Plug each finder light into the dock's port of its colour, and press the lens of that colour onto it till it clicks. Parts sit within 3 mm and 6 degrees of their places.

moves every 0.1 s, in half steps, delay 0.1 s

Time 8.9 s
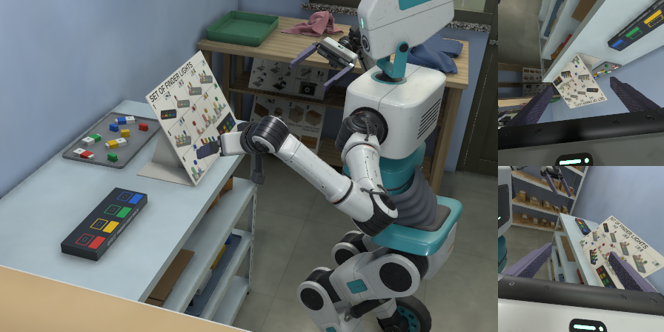C530 R554679703431528433427474563128e636723770 L493682579465557574408494462128e576688527

hold
R500496500 L500496500
R500488500e500488500 L500488500e500488500
R500478500e502476499 L500478500e500476500
R500466500e502466499 L500466500e502466501
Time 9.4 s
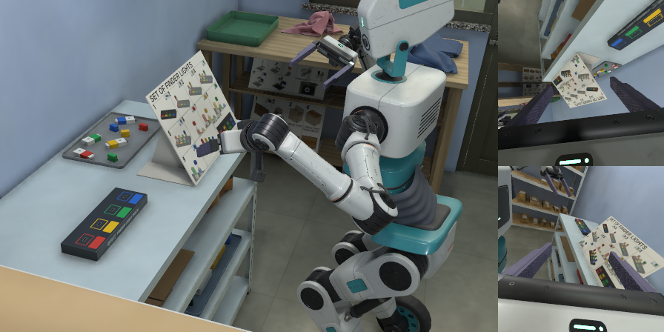C530 R554678703431528433427474563128e635722771 L493680579465557574408494462128e576687527

R500458500e500458500 L500458500e500458500
R500450500e495450503 L500450500e498452499
R500448500e493450504 L500448500e496452499
R500454500e495454503 L500452500e496458499
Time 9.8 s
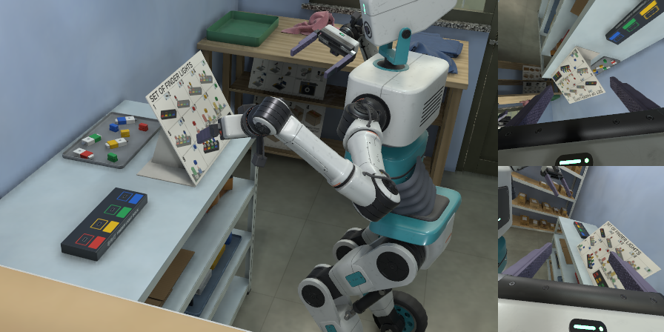C530 R554667703431528433427474563128e635712771 L493670579465557574408494462128e576678527

R500462500e500462500 L500462500e500462500
R500462500e500462500 L500462500e500462500
R500462500e500462500 L500462500e500462500
R500464500e501464498 L500464500e500464500
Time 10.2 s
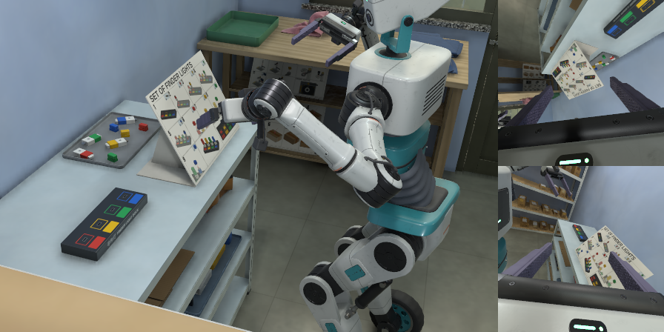C530 R554658703432528433427474563128e634703771 L493660579465557574408494462128e575669527

R500462500e501462498 L500464500e500462500
R500458500e500460500 L500460500e500460500
R500462500e502460499 L500462500e502460501
R500460500e502460501 L500460500e500458500
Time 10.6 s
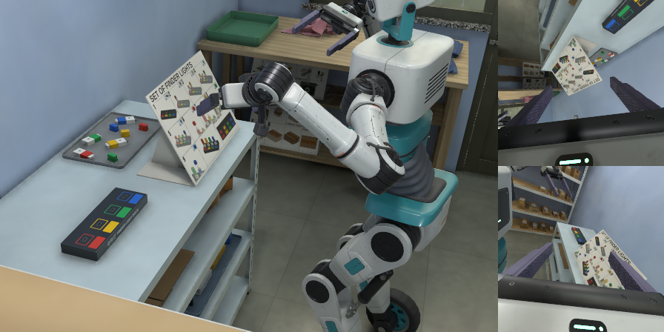C530 R554649703431528433427474563128e634695771 L493652579465557574408494462128e575661527

R500460500e500460500 L500458500e500460500
R500460500e500460500 L500458500e500460500
R500460500e501462498 L500462500e502460501
R500458500e500458500 L500458500e500458500
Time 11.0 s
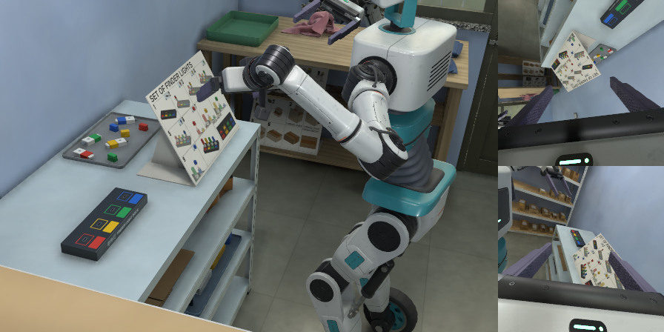C530 R554642703431528433427474563128e634686771 L493644579465557574408494462128e575652527

R500460500e502460501 L500460500e500460500
R500468500e505466497 L500468500e504462501
R500478500e508476494 L500478500e506470500
hold
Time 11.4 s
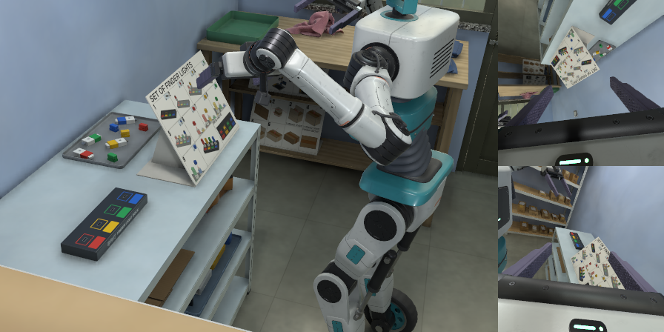C530 R554633703431528433427474563128e635677771 L493636579465557574408494462128e576643527

hold
hold
hold
L500498500
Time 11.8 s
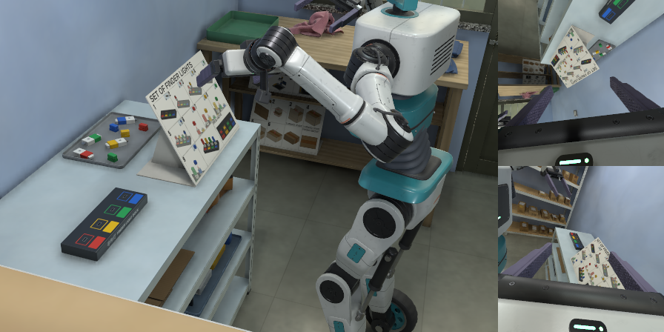C530 R554632703431528433427474563128e636676770 L493635579465557574408494462128e576641527

R500498500
hold
R497504497501498498500
R494508492503496497500
R490514489505494495500
R487520486506494491500e482484506
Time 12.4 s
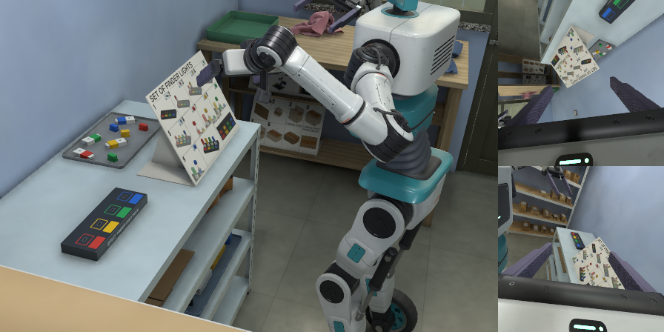C530 R553633702433529432426475562128e634675771 L493634579465557574408494462128e576641527

R486526482509492490500e476478506
R485532479511490488500e473476507
R481540478514488485500e467472508
R479548478517488484500e463466507
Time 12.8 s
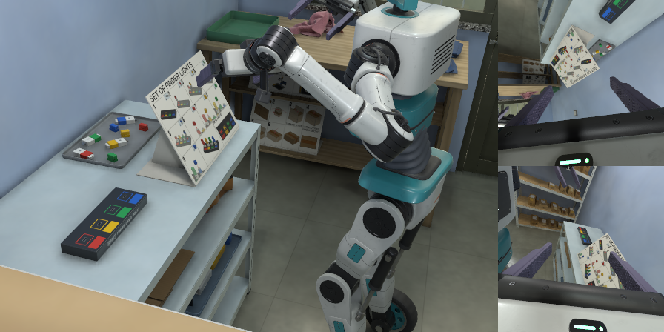C530 R551638699439537430421476557128e629672772 L493634579465557574408494462128e576641527

R481554478519488482500e461464506
R482562481524488479500e459458506
R483570487526488478500e461452506
R485576496529488477500e462448504
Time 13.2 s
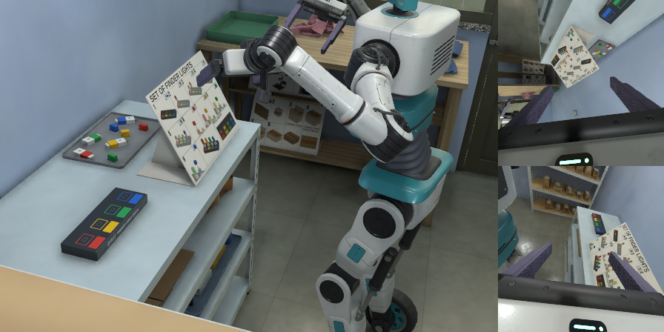C530 R546651693453557432412481544128e620664773 L493634579465557574408494462128e576641527

R488580505533490476500e460446502
R489582518537494477500e463442501
R491582533539494477500e467438500
R496580548542496476500e471438499
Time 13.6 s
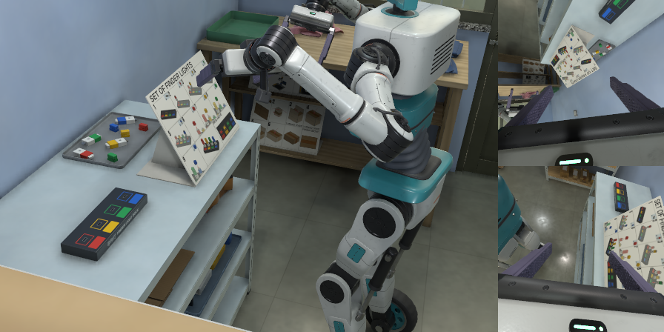C530 R543666693469576443407487534128e612652774 L493634579465557574408494462128e576641527

R498574562542500476500e472436495
R499566574543502478500e477436494
R502556587543504478500e481434493 Le500502500
R504546596542506480500e487434493
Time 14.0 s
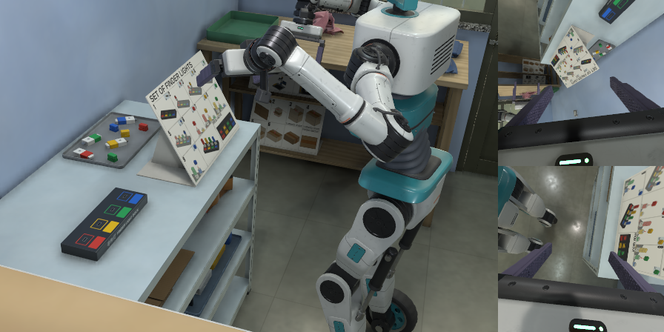C530 R542685707488595473404496529128e606638773 L493634579465557574408494462128e576641527

R507534601540506482500e490442491
R508520601538508483500e492446490
R511510600537508485500e493446488
R512502594532510488500e495454488
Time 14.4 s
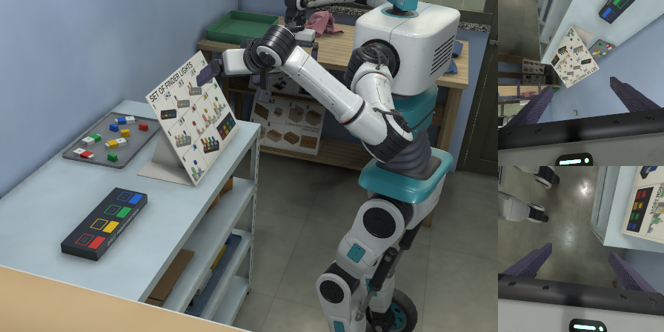C530 R543693729502600503406501533128e603625771 L493634579465557574408494462128e576641527

R511494586527510491500e500462492
R510492573525508492500e500468492
R509490560520506493500e498472491
R509490546516506494500e500480494
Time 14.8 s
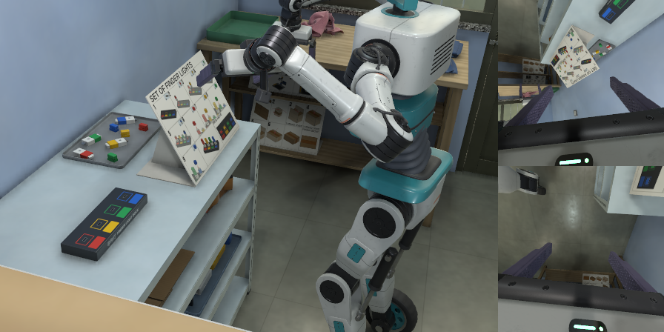C530 R546692748511597524408501540128e603617769 L493634579465557574408494462128e576641527

R507492529509504496500e501486496
R503496513504502499500
hold
R500500500
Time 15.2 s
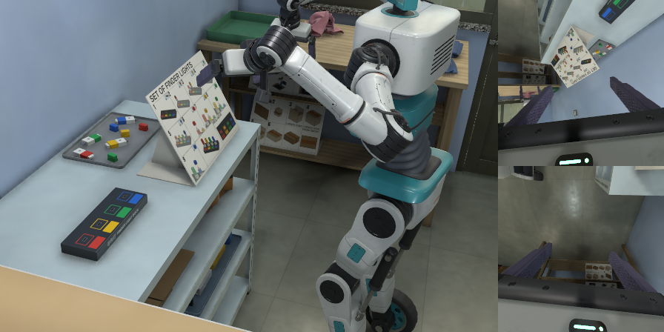C530 R547691755514594530410500543128e603613768 L493634579465557574408494462128e576641527

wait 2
E494502
E475507
E445516
E412526
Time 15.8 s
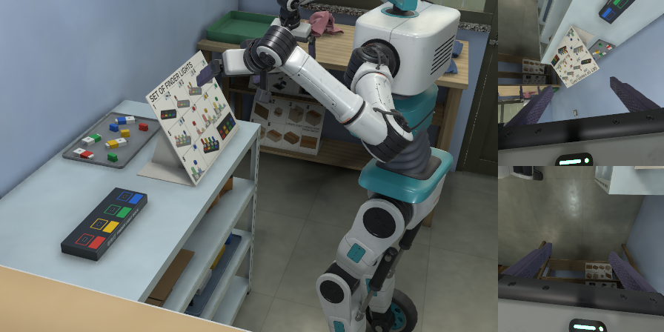C530 R547691755514594531410500543128e603614768 L493634579465557574408494462128e576641527

E383535
E363541
E354544
E357543
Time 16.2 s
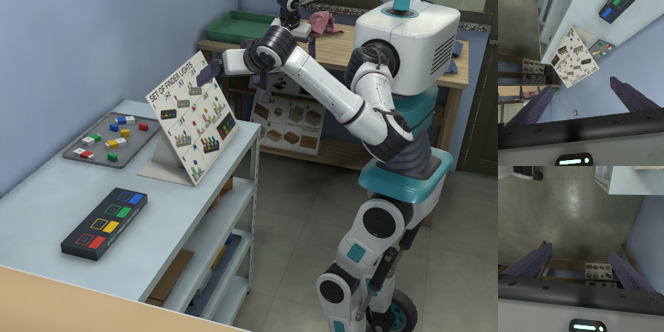C530 R547691755514594531410500543128e603614768 L493634579465557574408494462128e576641527

E371539
E397531
E431521
hold
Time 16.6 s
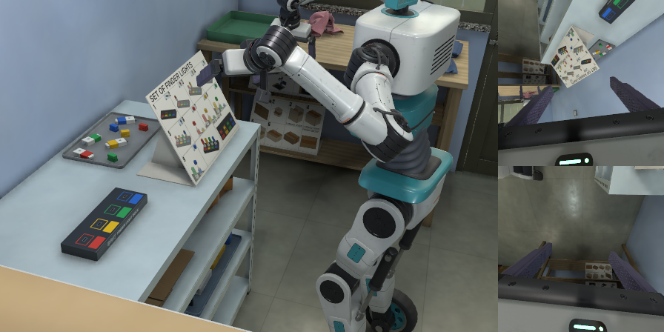C530 R547691755514594531410500543128e603614768 L493634579465557574408494462128e576641527

hold
hold
hold
hold
hold
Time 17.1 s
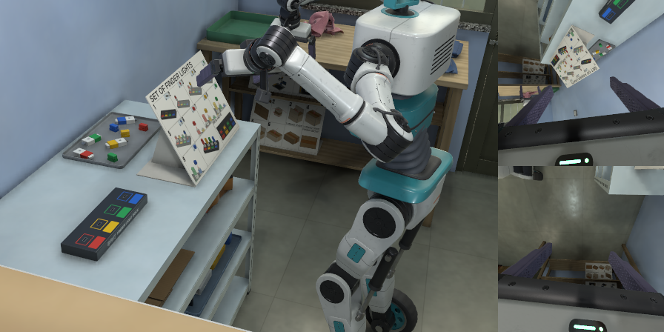C530 R547691755514594531410500543128e603614768 L493634579465557574408494462128e576641527

hold
B500500502
B500500507
B500500514
R500500500 B500500521
L501500498 B500500529
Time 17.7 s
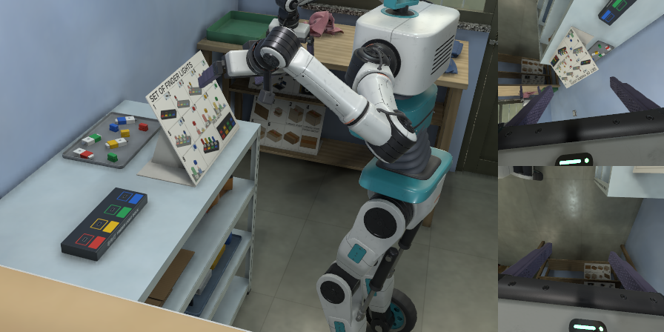C530 R545691753514594531409500541128e601614767 L494634576464557574409494460128e578641527

R498500499 B500500536
B500500542
B500500548
L501500499 B500500555
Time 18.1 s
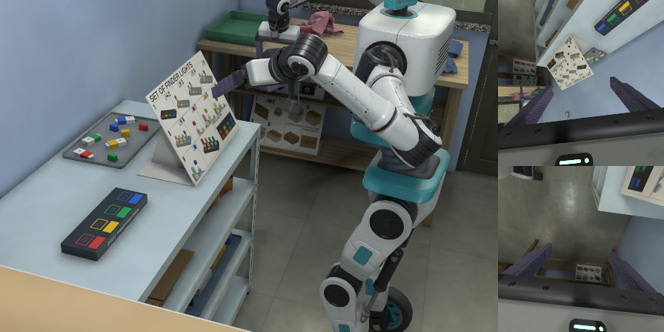C530 R534691744511594532405500531128e588614764 L503634563456557569413494450128e592641523

B500500560
R499500498 B500500565
B500500569
R500500500500498500500 B500500573
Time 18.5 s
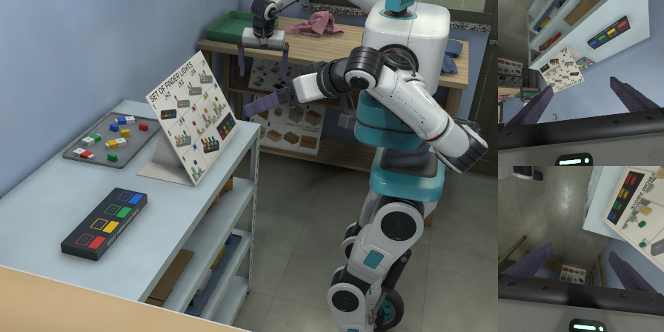C530 R518691727505594534401500514128e568614756 L520634543444557560424494435128e615641519

B500500576
B500500579
R499500498 B500500581
L502500499 B500500582
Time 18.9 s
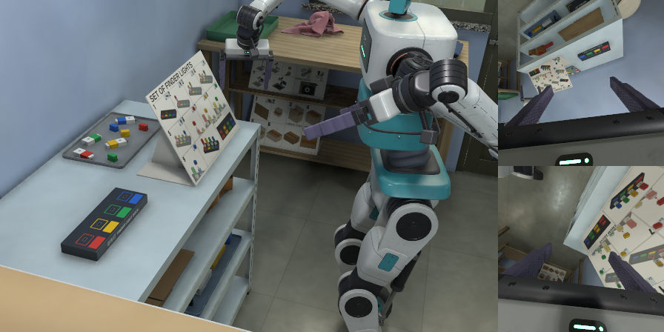C530 R504691705498594534400500493128e544614741 L543634525433557548438494422128e645641521

B500500582
L500500500 B500500583
B500500582
B500500580
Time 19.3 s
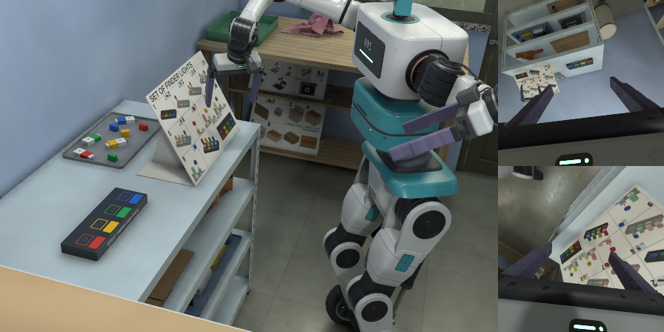C530 R493691669488594532406500465128e523614718 L581634508423557527463494407128e676641531

B500500578
B500500576
B500500572
B500500568
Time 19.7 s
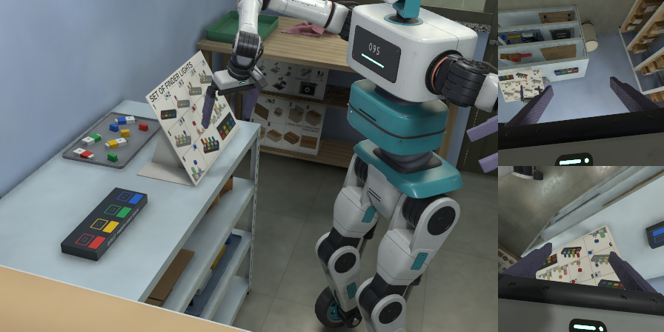C530 R492691638481594528417500444128e509614693 L616634502418557508486494401128e702641548

R500500502 B500500564
B500500559
L498500499 B500500553
B500500547
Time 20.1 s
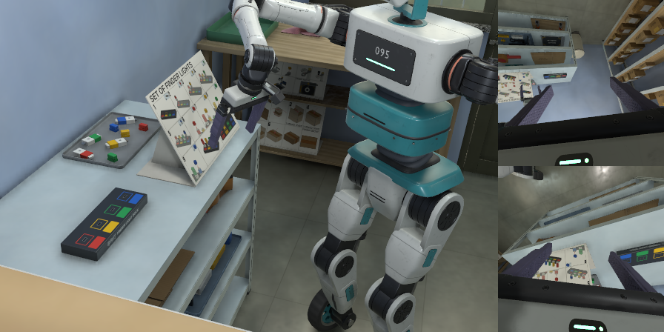C530 R496691613476594524430500428128e503614670 L645634504418557492506494400128e721641566

B500500541
R499500502 B500500534
B500500527
L498500499 B500500520
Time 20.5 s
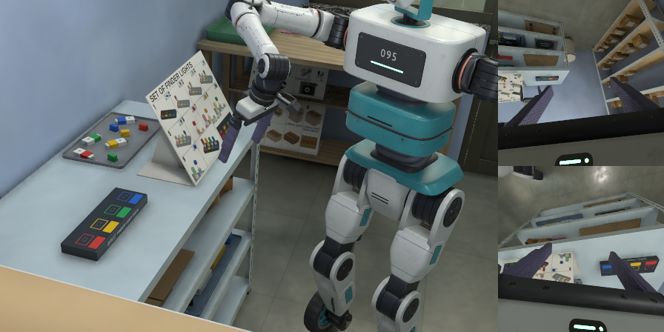C530 R501691598473594521439500421128e501614655 L661634508420557482518494402128e730641579

B500500513
R499500502500502500500 L498500499
L497500501
hold
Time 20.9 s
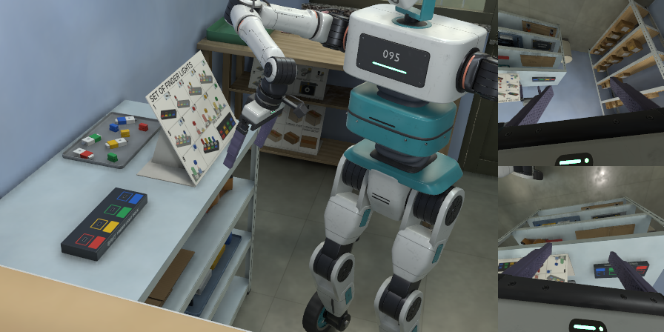C530 R504691592472594519443500418128e500614650 L669634510421557478523494403128e733641584

L500500500
hold
hold
hold
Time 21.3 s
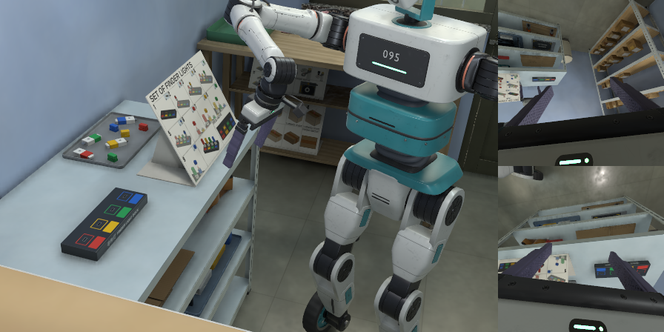C530 R504691593472594520443500418128e500614650 L668634510421557478523494403128e733641583

B502500498
B509500492
B520500484
B532499475
B542499466
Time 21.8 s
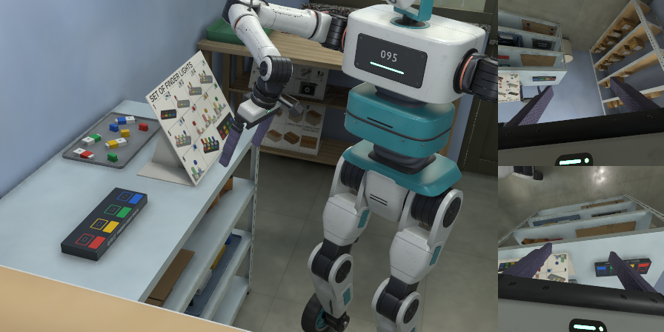C530 R500690593472594520441500419128e498614650 L663634506420557480520494402128e729641578

R496502500 L495500497 B550498459
B557498454
L496500499 B562497450
B564497448
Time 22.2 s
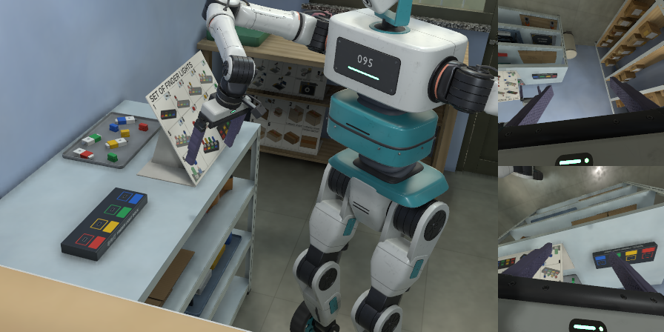C530 R482691593475594523433500426128e483614650 L635634490419557488510494401128e704641551

B565497447
R501500502 B564497447
B561497450
B556497454
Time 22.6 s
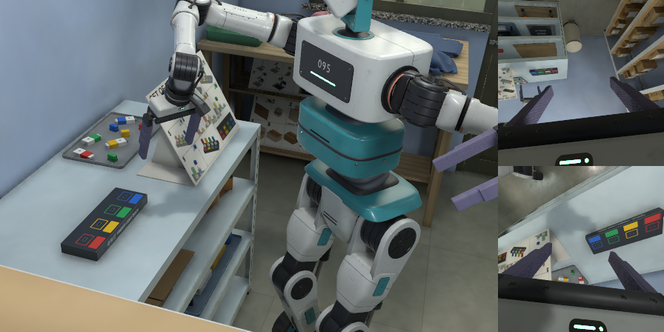C530 R451691597479594527421500439128e464614653 L582634469418557503492494400128e666641519

B549498460
B540499467
R502498500 B531499475
L506500500 B520499483
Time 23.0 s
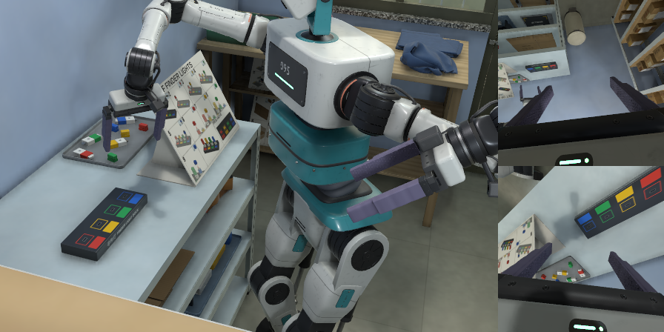C530 R431691604483594529414500449128e450614658 L547634460419557513481494402128e634641499

R502498498 L506500502 B509500492
hold
L506498500
hold
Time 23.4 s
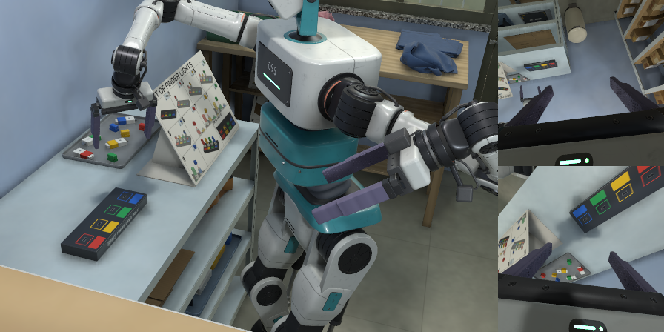C530 R424691606484594530412500452128e447614659 L534635459420557516477494403128e625641496

hold
hold
hold
R490504514500496500460 L488502510506498496460
